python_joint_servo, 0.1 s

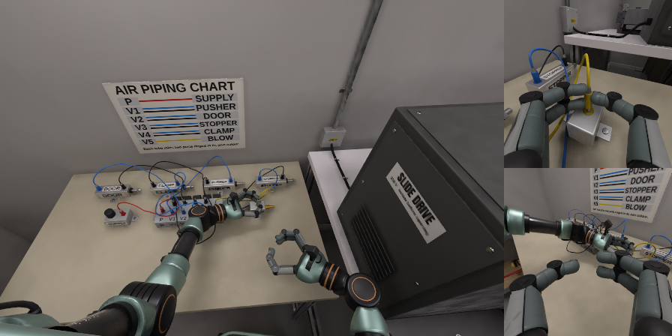R joints -27 -4 115 74 -62 4, 379 -27 170, 49 85 -21, 87 -50 0, 22, tips 0 -20 129, 12 19 130, -12 19 130. L joints 15 -2 53 89 -54 -19, 588 23 65, 53 -82 -20, -84 -54 0, 3, tips 0 11 129, 12 -8 130, -12 -10 131. Torso joints 810. Base. Camera 130 7 770, 66 7 -75, 10 -100 0
right.servo_j([-0.479, -0.065, 2.014, 1.291, -1.077, 0.070])
right.gripper.move(0.022)
right.move_thumb(0.000, -0.020, 0.129)
right.move_index(0.012, 0.019, 0.130)
right.move_middle(-0.012, 0.019, 0.130)
left.servo_j([0.262, -0.039, 0.925, 1.554, -0.946, -0.329])
left.gripper.move(0.003)
left.move_thumb(0.000, 0.011, 0.129)
left.move_index(0.012, -0.008, 0.130)
left.move_middle(-0.012, -0.010, 0.131)
torso.move(0.810)
base.move(0.000, 0.000, 0.000)

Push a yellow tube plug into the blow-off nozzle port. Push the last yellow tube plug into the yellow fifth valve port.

right.servo_j([-0.478, -0.067, 2.014, 1.289, -1.078, 0.072])
right.move_middle(-0.012, 0.019, 0.131)
left.servo_j([0.249, -0.028, 0.929, 1.560, -0.951, -0.333])
left.gripper.move(0.000)
left.move_thumb(0.000, -0.004, 0.118)
left.move_index(0.012, 0.005, 0.122)
left.move_middle(-0.012, 0.005, 0.122)
